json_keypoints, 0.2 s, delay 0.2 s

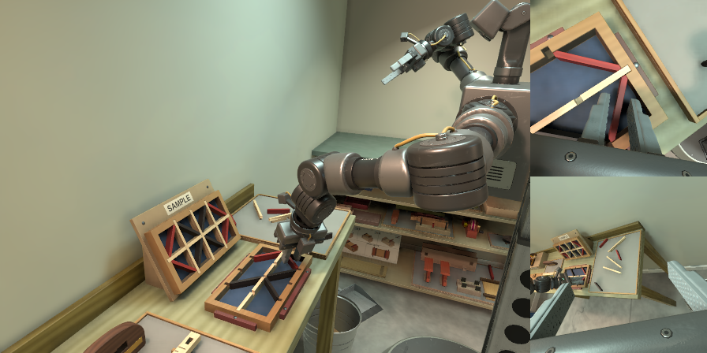R 392 -108 452, 56 60 -58, 42 -80 -42, 110. L 409 509 31, 36 -25 -90, -58 -81 0, 22. Camera 32 1214 509, 52 -79 -32, -83 -55 2
{"right": {"points": [325.0, -179.9, 521.0, 364.6, -56.2, 479.0, 419.7, -160.7, 424.6]}, "left": {"points": [365.7, 538.9, 139.0, 396.4, 491.4, 31.1, 420.9, 525.8, 31.2]}}

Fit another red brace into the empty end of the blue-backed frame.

{"right": {"points": [324.7, -179.9, 520.8, 364.3, -56.3, 478.8, 419.4, -160.7, 424.4]}, "left": {"points": [374.8, 518.9, 171.3, 409.6, 474.1, 63.5, 431.1, 510.4, 63.6]}}
